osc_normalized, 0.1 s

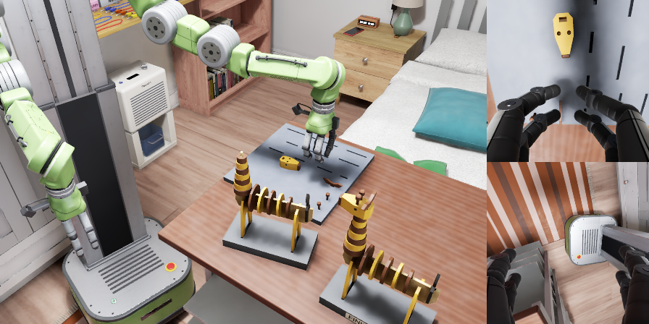R 384 -192 95, -22 0 -98, -97 1 22, 126, tips 18 -74 147, 18 74 147, -18 74 147, -18 -74 147. L 575 469 100, 1 0 -100, -25 97 0, 18, tips 19 17 146, 18 -17 146, -18 -17 146, -18 17 146. Base. Camera 1221 -311 855, -62 48 -62, 63 78 -3

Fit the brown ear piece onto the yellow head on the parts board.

[0.011, 0.000, -0.006, 0.000, 0.000, 0.000, -1.00, 0.000, 0.000, 0.000, 0.000, 0.000, 0.000, 0.000, 0.000, 0.000, 0.000, 0.000, 0.000, 0.014, 0.002, -0.009, 0.000, 0.004, 0.000, 0.71, 0.000, 0.000, 0.000, 0.000, 0.000, 0.000, 0.000, 0.000, 0.000, 0.000, 0.000, 0.000, 0.117, 0.003, 0.000]
